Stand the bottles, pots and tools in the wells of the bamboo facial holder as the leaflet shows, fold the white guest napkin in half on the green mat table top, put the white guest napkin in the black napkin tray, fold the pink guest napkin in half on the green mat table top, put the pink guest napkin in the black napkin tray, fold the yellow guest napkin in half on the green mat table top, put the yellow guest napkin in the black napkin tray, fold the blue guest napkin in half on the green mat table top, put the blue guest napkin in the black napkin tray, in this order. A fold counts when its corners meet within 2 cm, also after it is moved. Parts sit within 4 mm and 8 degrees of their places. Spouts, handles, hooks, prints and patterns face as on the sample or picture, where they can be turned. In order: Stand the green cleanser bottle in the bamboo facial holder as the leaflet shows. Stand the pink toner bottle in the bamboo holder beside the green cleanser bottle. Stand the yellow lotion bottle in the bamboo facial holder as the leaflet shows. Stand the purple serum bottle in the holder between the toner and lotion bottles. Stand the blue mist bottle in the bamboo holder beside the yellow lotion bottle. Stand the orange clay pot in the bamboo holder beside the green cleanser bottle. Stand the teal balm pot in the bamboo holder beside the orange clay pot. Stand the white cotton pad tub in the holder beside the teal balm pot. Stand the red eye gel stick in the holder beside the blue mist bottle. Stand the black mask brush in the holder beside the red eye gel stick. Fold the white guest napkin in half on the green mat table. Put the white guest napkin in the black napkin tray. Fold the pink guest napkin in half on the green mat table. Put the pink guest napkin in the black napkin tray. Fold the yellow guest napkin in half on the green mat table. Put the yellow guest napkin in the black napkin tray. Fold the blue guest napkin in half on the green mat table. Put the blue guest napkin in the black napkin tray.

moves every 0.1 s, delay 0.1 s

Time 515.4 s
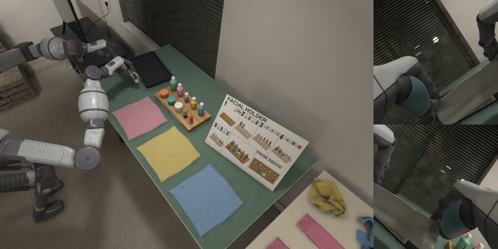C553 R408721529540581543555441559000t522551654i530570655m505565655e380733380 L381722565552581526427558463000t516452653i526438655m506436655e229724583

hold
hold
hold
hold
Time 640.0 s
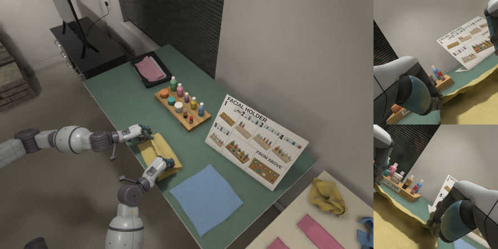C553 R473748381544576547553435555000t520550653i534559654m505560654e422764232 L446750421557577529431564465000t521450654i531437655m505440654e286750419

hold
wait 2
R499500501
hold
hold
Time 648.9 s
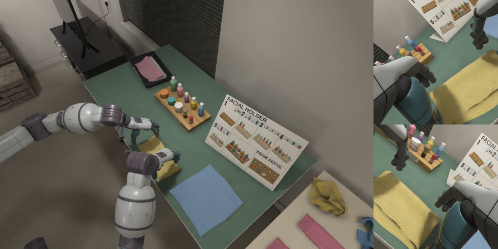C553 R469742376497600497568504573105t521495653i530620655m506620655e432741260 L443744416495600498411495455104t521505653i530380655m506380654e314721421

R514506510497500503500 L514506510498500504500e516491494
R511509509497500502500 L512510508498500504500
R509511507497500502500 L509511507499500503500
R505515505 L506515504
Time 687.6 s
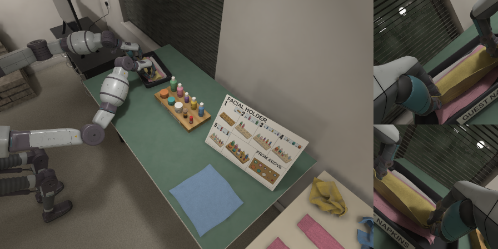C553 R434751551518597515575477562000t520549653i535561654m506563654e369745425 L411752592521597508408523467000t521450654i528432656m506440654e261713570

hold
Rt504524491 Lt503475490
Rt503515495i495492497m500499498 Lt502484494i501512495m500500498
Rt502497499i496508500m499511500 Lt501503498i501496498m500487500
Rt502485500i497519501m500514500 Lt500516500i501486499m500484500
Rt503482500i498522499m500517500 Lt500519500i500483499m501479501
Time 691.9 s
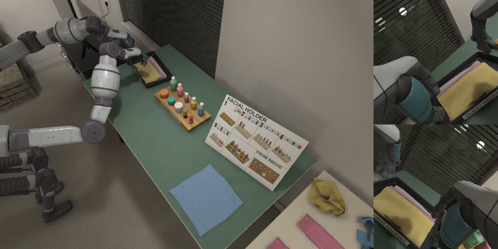C553 R422724544517598514575478563031t521532653i530583654m506584654e373738424 L399726585520598507408521467030t522467653i530417655m506417654e251702577

hold
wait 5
B499498500
B499496500
B498493500
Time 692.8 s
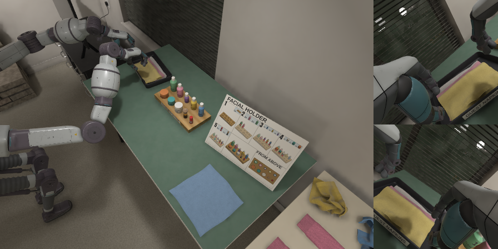C553 R422724544517598514575479563031t521532653i530583654m506584654e373738424 L398726585520598507408521467030t522467653i530417655m506417654e251702576

B498491500
B497489500
B496487500
B495485500
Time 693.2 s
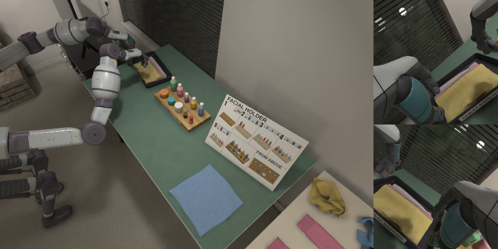C553 R423724540517598514575479563031t521532653i530583654m506584654e375738419 L400726581520598507408521467030t522467653i530417655m506417654e253702572

B495483500
B495481500
R500500500 B494478500
B494476500
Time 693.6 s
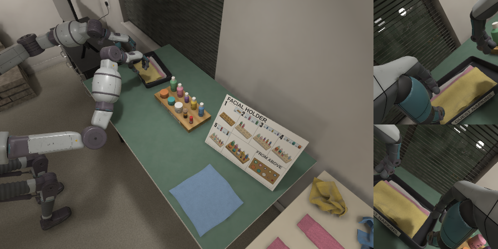C553 R426724533517598514575479563031t521532653i530583654m506584654e378738412 L403726574520598507408521467030t522467653i530417655m506417654e256702564

B493475501
B492473501
B492471500
B492470500
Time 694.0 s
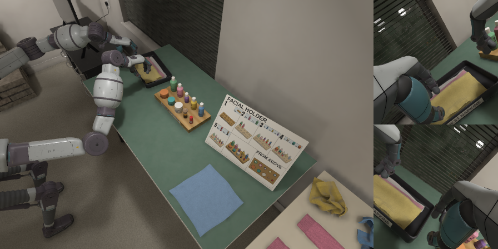C553 R430724524517598514575479563031t521532653i530583654m506584654e382738401 L406726564520598507408521467030t522467653i530417655m506417654e260702554

B491468500
B490467500
B490465500
B490464500
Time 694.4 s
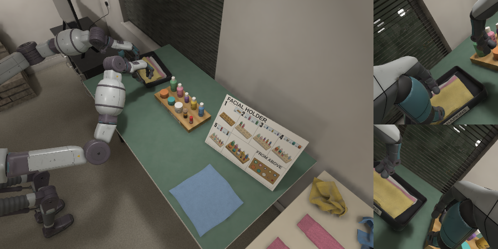C553 R435724511516598514575479563031t521532653i530583654m506584654e387738388 L411726551520598507408521467030t522467653i530417655m506417654e265702541

B490462501
B489462501
B489461500
B488460500
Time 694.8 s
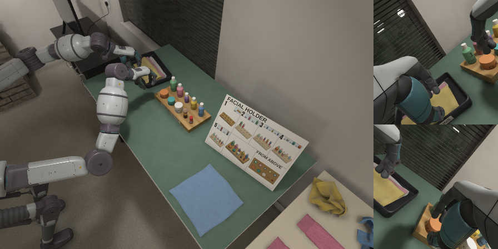C553 R440724496516598514575479563031t521532653i530583654m506584654e393738374 L417726537520598507408521467030t522467653i530417655m506417654e270702526

B488458500
B488458501
B488457500
B488457500
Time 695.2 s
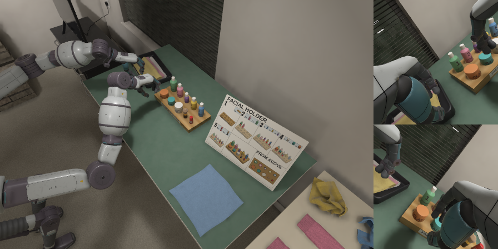C553 R446724482517598514575479563031t521532653i530583654m506584654e397738361 L422726522520598507408521467030t522467653i530417655m506417654e275702514

B488457500
B488457501
B488456501
B488456500
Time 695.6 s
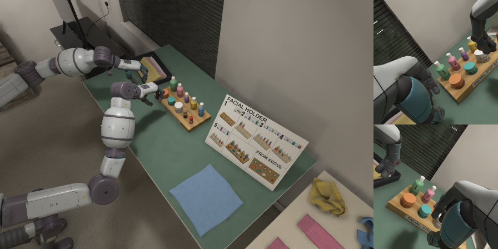C553 R453724463516598514575479563031t521532653i530583654m506584654e406738340 L430726504520598507408521467030t522467653i530417655m506417654e283702492

B488457500
B488457500
B488457501
B488457500
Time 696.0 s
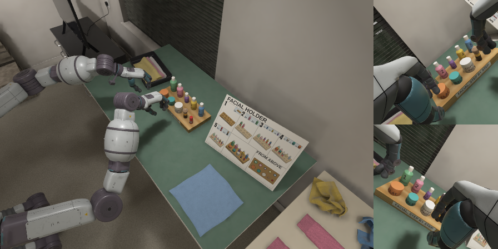C553 R459724448516598514575479563031t521532653i530583654m506584654e411738328 L436726489520598508408521466030t522467653i530417655m506417654e288702480

B488458500
B488459500
B489460501
B489461501
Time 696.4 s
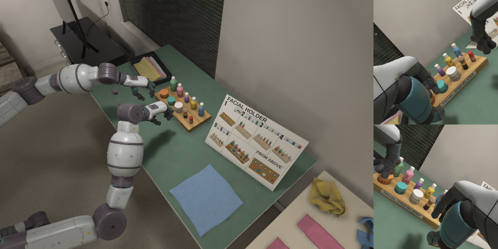C553 R466724430516598514574479563031t521532653i530583654m506584654e419738307 L443726470520598508408521466030t522467653i530417655m506417654e296702459

B489462500
B489463500
B490464500
B491465500
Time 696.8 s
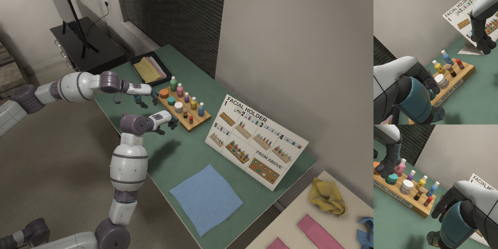C553 R471724417516598514574479563031t521532653i530583654m506584654e423738296 L448726457520598508408521466030t522467653i530417655m506417654e300702448

B491467500
B491469500
B491470501
B492472501
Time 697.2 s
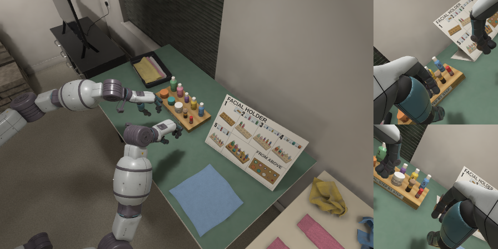C553 R477724402516598514574479563031t521532653i530583654m506584654e430738280 L454726443520598508408521466030t522467653i530417655m506417654e307702432

B493473500
B493475500
B494477500
B494479500
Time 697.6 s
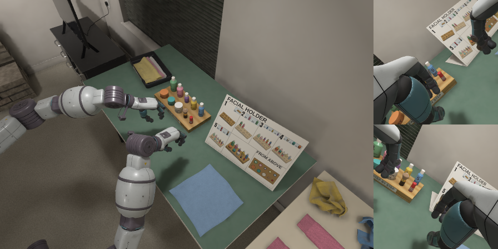C553 R481724393516598514574479563031t521532653i530583654m506584654e433738272 L457726434520598508408521466030t522467653i530417655m506417654e310702424

B495481500
B495484500
B496486500
B496488500
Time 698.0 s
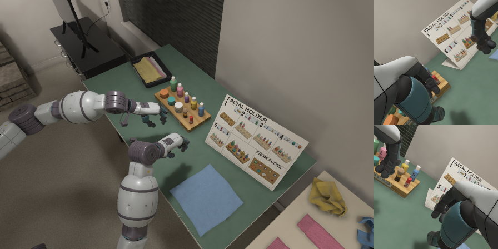C553 R484724385516598514574479563031t521532653i530583654m506584654e436738264 L460726425520598508408521466030t522467653i530417655m506417654e313702415

B497489500
B498492500
B499494500
B499496500
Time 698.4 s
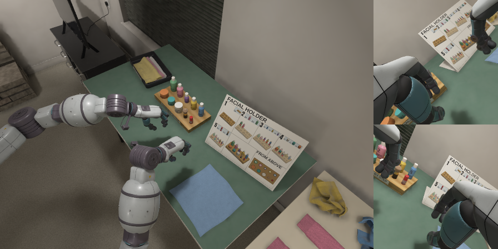C553 R485724381516598514574478563031t521532653i530583654m506584654e438738260 L462725421520598508408521466030t522467653i530417655m506417654e314702412

hold
hold
hold
hold
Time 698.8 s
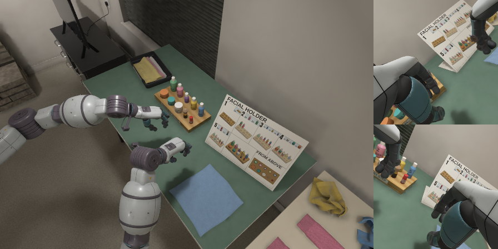C553 R486724380516598514574479563031t521532653i530583654m506584654e438738260 L462726421520598508408521466030t522467653i530417655m506417654e315702411

hold
hold
R502502493501500499500t500497500i500503500m500503500 L501502493500500499500t500502500i500498500m500498500
R503504484t500494500i500507500m500507500 L502504485501499498500t500506500i500494500m500494500
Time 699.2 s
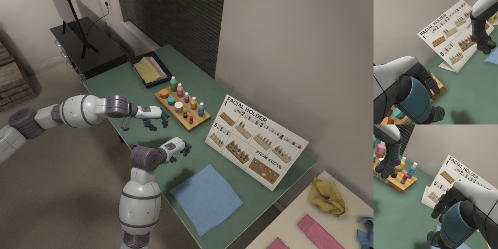C553 R486724381516598514574478563031t521532653i530583654m506584654e438738260 L462726421520598508408521466030t522467653i530417655m506417654e315702411

R506507474502499498500t500490500i500510500m500510500 L504507475502499497500t500509500i500491500m500491500
R507508469503498497500t500489500i500511500m500511500 L506507469502499496500t500511500i500489500m500489500
R508510466503498497500t500488500i500511500m500511500 L506509466502499496500t500511500i500489500m500489500
R508510466503498497500t500488500i500511500m500511500 L506510466502498496500t500511500i500489500m500489500e503508498
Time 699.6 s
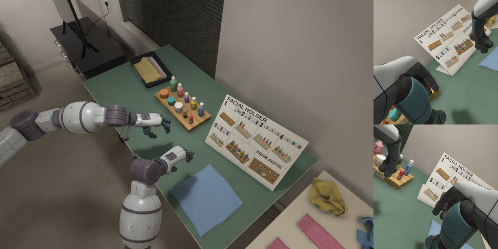C553 R488727370520596518572473564053t521522653i530595654m506595654e439743250 L464728411524596510410526465051t521477653i530406655m506406654e314705411

R508509467503499497500t500488500i500511500m500511500 L506510467502498496500t500512500i500489500m500489500
R507509467503499497500t500491500i500509500m500509500 L506509467501499496500t500511500i500490500m500490500
R507509467503499497500 L506509467501499496500m500493500
R508509466503498497500e499511459 L506509467502499496500
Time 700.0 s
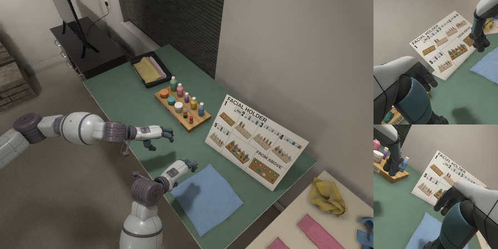C553 R491730357524594522570467563079t521509653i530608654m506608654e439750235 L466732397530595513412532464077t521491653i530393655m506393654e316709410

R508510466503498497500e499510458 L506509466502499496500
R509509466503499497500e497509458 L505510466502499496500
R508511467503499498500 L505511466502499496500
R508509467503498497500 L506509467502498496500
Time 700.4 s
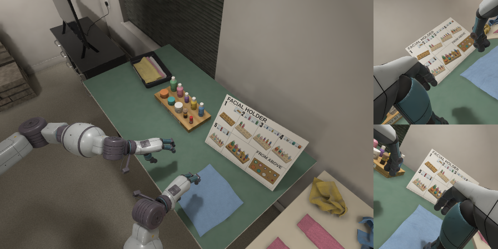C553 R495735341529592528567460563081t521507653i530609654m506609654e437756214 L469736382536592516416539464081t521493653i530391655m506391654e320716407

R508510466503498497500 L506510467502498497500e514512491
R508509466503499497500 L506509467502499496500e514510491
R508509467503499497500 L506510466502499496500e514511490
R508509467503498497500 L506510467502499496500e515514489
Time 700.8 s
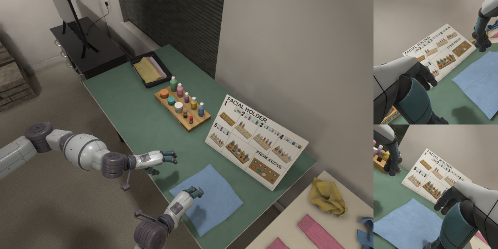C553 R498738329532589531564455563081t521507653i530609654m506609654e435758202 L471739370540590519418544463081t521493653i530391655m506391654e324719404

R508509467503498497500 L506510466502499496500e516514488
R508510466504499497500 L506510467502498496500e516514487
R508509467504499497500 L506509467502498496500e517514485
R508511467503499497500 L506510467502499496500e516514485
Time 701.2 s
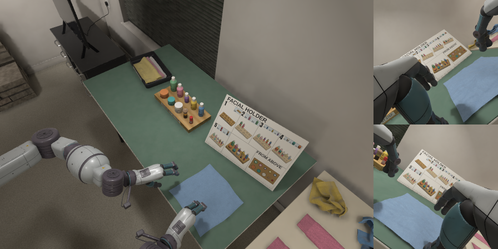C553 R501742316535586536560449561081t521507653i530609654m506609654e430760185 L473743357545587522422550462081t521493653i530391655m506391654e330725399

R507515471502499498500 L505516471502499497500e514515486
R506521476502499498500 L504523476501499498500e510517487
R504529486 L503530487e504518490
R503533494 L502532495e499517493
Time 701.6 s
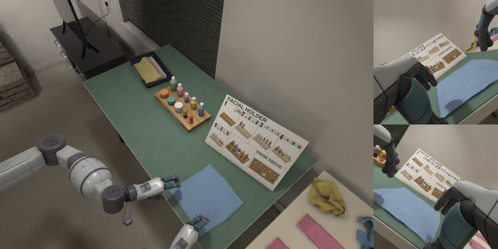C553 R504748304538584540558445561081t521507653i530609654m506609654e424760171 L475750345548584524425554462081t521493653i530391655m506391654e336731393

R500533500 L501533500e496516495
R500529501 L501528501e495514496
R501522500500500500500 L500522501e496511497
R500517500 L500516500e497508498
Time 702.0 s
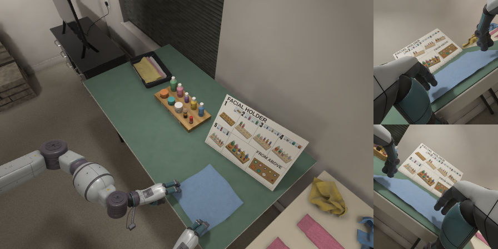C553 R504761304538584540558445561081t521507653i530609654m506609654e420764168 L475762345548584524425554462081t521493653i530391655m506391654e335738391

R500509500 L500509500e498504499
hold
hold
hold
hold
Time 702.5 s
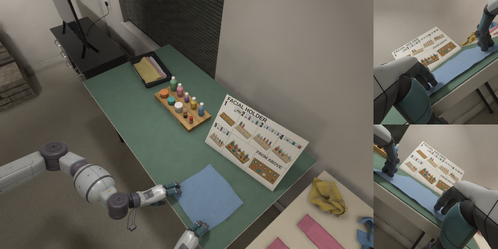C553 R504764304538584540558445561081t521507653i530609654m506609654e418765168 L475765345548584524425554462081t521493653i530391655m506391654e334740390

hold
hold
L500500501
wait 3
R500502500 L500502500
R500506500 L500506500
R500508500 L500509500
R500508500 L500508500
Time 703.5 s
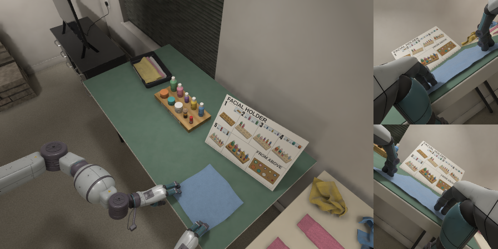C553 R504766304538583540557445561082t521507653i530609654m506609654e417766168 L475767345548584524425554462082t521493653i530391655m506390654e334741390

R500507500 L500508500500500500500
R501507501
Rm500498501
Ri500498501 Lm501503501
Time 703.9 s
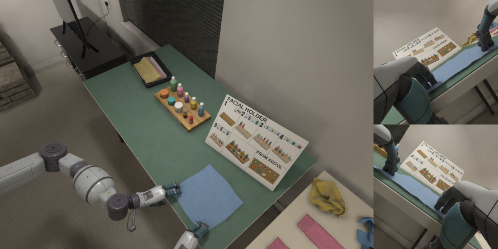C553 R504766304539583541557444560083t521507653i530610654m506611654e416767168 L475767345550583525426556463084t521493653i529389654m505389654e334742390

R501507500m500497501 L501507500i501503500
R499507499 L499507499m501504501
R497507498i500497500 L497508497
R495507497m501495500 L495507495i500504500m500506500
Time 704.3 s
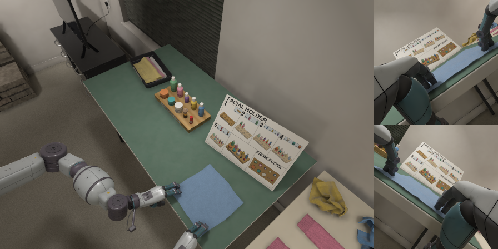C553 R503766303539582541557443560086t521507653i530612655m505613655e416767167 L474767345550583525426556463086t521493653i530388654m506387655e333742390

R493506495i500495500m501493500 L493507493
R492506494i500493501m501491500 L491506492i500506501m500510500
R492505494i500492501m501489500 L490506492i500507501m501512499
R492505494i500491501m501488500 L491506493i500508501m501513499
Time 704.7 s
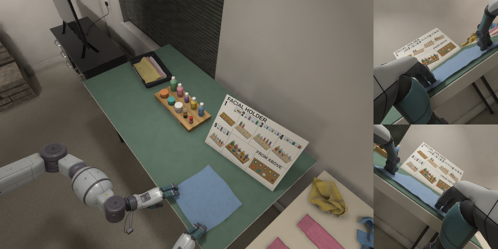C553 R501766301539582541557443560087t521507653i530613655m506614655e414767165 L471767343550583525426556463087t521493653i530387654m506385655e332744390

R492506494i500490500m501488499 L491506493i500509501m501514499
R492507494i500490500m500487499 L491507492i500509500m500514499
R492507494i500490500m500487499 L491507491i500510500m500514499
R492506494i500490500m500487499 L491507491m500515498
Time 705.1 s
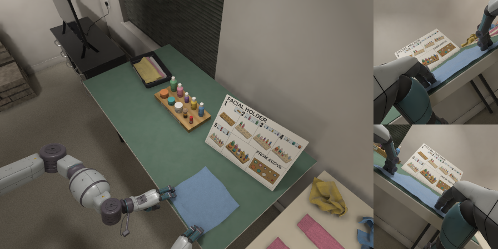C553 R498766299539582541557443560085t521507653i530611654m506613655e413767162 L468767341550583525426556463085t521493653i530389655m506387655e331745390

R492506494i500490500m500486498 L491507492i499509500m501515498
R492507494i500490500 L491507492i499509500m501515498
R492507494m500486498 L491507492m501515498
R492507494m501486499 L492507492m500515499
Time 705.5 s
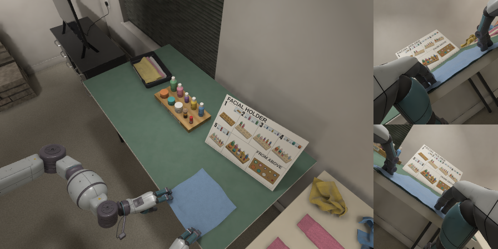C553 R495766297539582541557443560083t521507653i530610654m505611654e410767159 L465767338550583525426556463083t521493653i530391654m506389654e329746390

R494506495 L493507493m500515499
R495506496 L494507494m500515499
Li500508501m501515499
R498507499 Lm501515499
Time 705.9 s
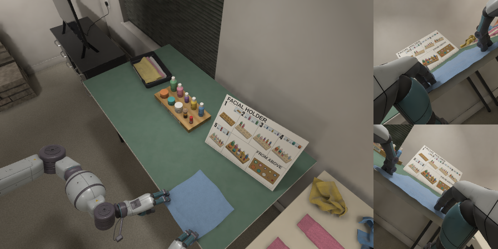C553 R493766295539582541557443560081t521507653i530607654m506609654e409767157 L463767336550583525426556463082t521493653i529392654m506390654e329747390

hold
Ri500497501 L499508498
Ri500498501 Li501506500m500515498
Rt500502500i500495500m500492499 L499508498i501503500m500510499
R501501500t500506500i500494499m500498500 L499502498t500496500i500499500m500503500
R501493501t500509500i500491499m500499500 L500494498t500492500m500501500
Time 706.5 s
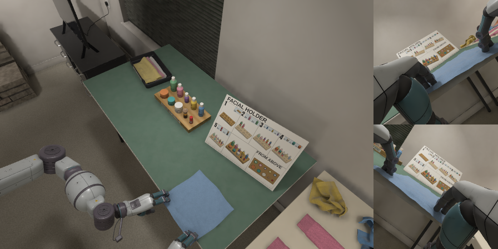C553 R493766295539582541556443560079t521507653i530605655m506609654e409767157 L462767336550583525426556463082t521493653i530392655m506391654e329747390

R502492502501500500500t500511500i500502500m500501500 L502492500500500500500t500490500i500499500m500501500
R504494503504499497500t500504500i500499500m500498500 L504494503502500496500t500489500i500499500m500499500
R506500505507499494500t501506500i500496500m500495500 L506500505505500491500t500498500i500503500m500503500e496504500
R509501508510500491500t500500501i500496500m500498500 L508503507506500488500t500502500i500499500m500501500e494508499
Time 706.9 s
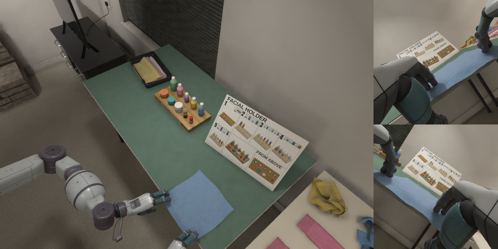C553 R494763296541580544555440558067t521517653i530601654m506607654e408768158 L463764336552581526428559464071t521482653i530391655m506391655e329747390

R510503509512500490500t500503500i500495500m500496500 L509504508507500486500t500501500i500502500m500504500e493511497
R510503509512500489500i500498500m500495500 L509504508507500486500t500497500i500505500m500506500e493513496
R509502507511500489500t500502500 L509503507507500487500t500497500i500509500m500509500e495512495
R508503507510500491500m500495500 L508503506506500488500t500497500i500510500m500505500e496511495
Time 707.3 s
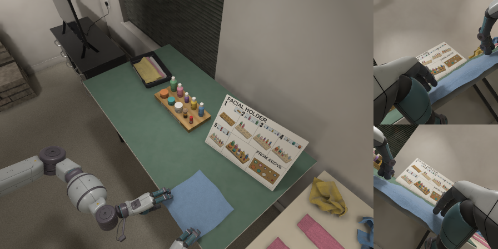C553 R498763300550568554547427550059t521520653i530596654m506603654e402777162 L467765339565569533438572469069t521483653i530393655m506395655e327751389

R507502506508500493500m500495500 L507503505505500490500t500498500i500504500m500505500
R505501505506500494500t500504500i500497500m500499500 L505503504504500492500t500498500i500504500m500504500
R503501503504500496500t501513498i500491499m500497499 L503501503t500497499i500503499m500502499
R501501501t500499500i500500501m500498500 Lt501487498i500510499m500504499
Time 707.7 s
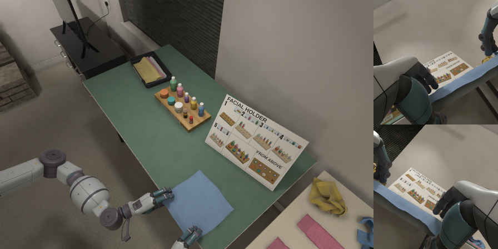C553 R501764302557555561538417540053t521522653i530594654m506597654e396785169 L471765342574556537450583475057t522480653i530402655m506404655e325755387

Rt500496500i500503500 Lt499500500i500502500m500501500
Lt500503501
hold
Lt500503500
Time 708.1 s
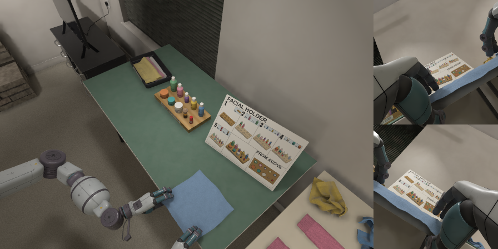C553 R501764302557554562537416539054t522521653i530595654m506595654e395785169 L471765342574556537450583475052t521478653i530406655m506405654e325755387

hold
R500500501
hold
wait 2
R499499499501501499500t500503500i500498500m500497500 L499499499501500498500t500497500i500503500m500503500
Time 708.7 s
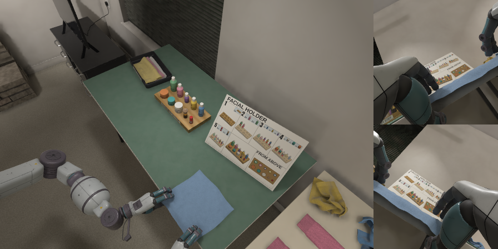C553 R501764303557554562537416539054t521521653i530595654m506595654e395785170 L471765342574556537450583475054t521479653i530405655m506405654e325755387

R498498498t500505500i500496500m500495500 L499498498502500497500t500495500i500505500m500505500
R497498498 L498499498t500495500i500506500m500505500
R498497498t500504500i500496500m500495500 L499497499t500496500i500506500m500505500
R498498498t500504500i500496500m500495500 L499498499t500496500i500506500m500505500
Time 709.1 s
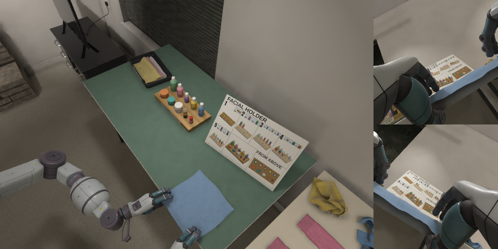C553 R501763302558553562537415538046t522525653i530592654m506590654e394787170 L470764341576553538453585476045t521475653i530410655m506410654e325755386

Ri500496500m500495500 L499497499i500506500m500505500
R499498499t500504500i500496500m500495500 L499498499t500496500i500506500m500505500
R499498499t500504500i500496500m500495500 L499498500t500496500i500506500m500505500
R499498499i500496500m500495500 L499499500t500496500i500506500m500505500
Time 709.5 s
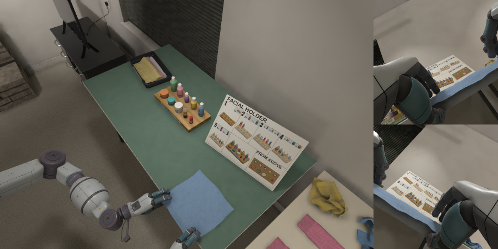C553 R500762302558553562537415538036t522529653i530587654m506584654e394787170 L470763341576553538453585476034t522471653i530418655m506416654e325755387

R499499499t500504500i500496500m500495500 L499499499t500496500i500506500m500505500
R499499499t500504500i500496500m500495500 L499499499t500496500i500506500m500505500
R499499499t499504500i500496500m500495500 L499499499t500495500i500506500m500505500
R498499499t499504500i500496500m500495500 L499499499t500495500i500506500m500505500
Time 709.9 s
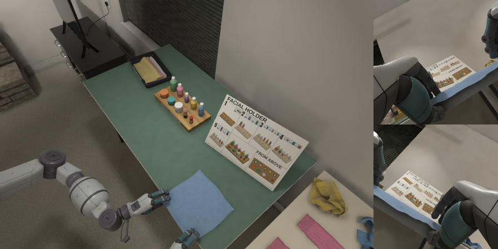C553 R500761301558553562537415538025t522534653i530581654m506577654e393786169 L469763341576553538453585476021t522466653i529426655m506423654e325755387

Rt500504500i500496500m500495500 L499499499t500495500i500506500m500505500
R499499500t500504500i500496500m500495500 L499498499t499495500i500506500m500505500
R499498500t500505500i500496500m499495500 L498499499t499495500i500507499m500505500
R499498499t500505500i500496500m499495500 L498499499t500495500i500508499m500505500
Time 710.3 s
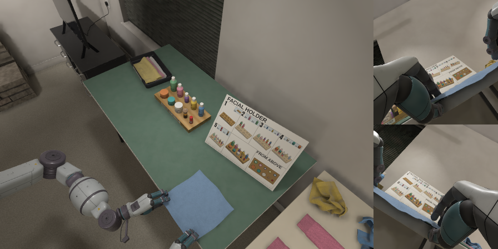C553 R499761301558553562537415538016t522538653i530577654m506572654e393786169 L469762340576553538453585476011t522461653i530431656m506428655e325755387

R499499499t500505500i500496500m500495500 Lt500495500i500508499m500505500
R499499499t500505500i500496500m500495500 L499499499t500495500i500503499m500505500e501496503
R499499499t500505500i500496500m500495500 Lt500495500m500505500e501496503
R499499499t500505500i500496500m500495500 L499500499t500494500i500501499m500505500
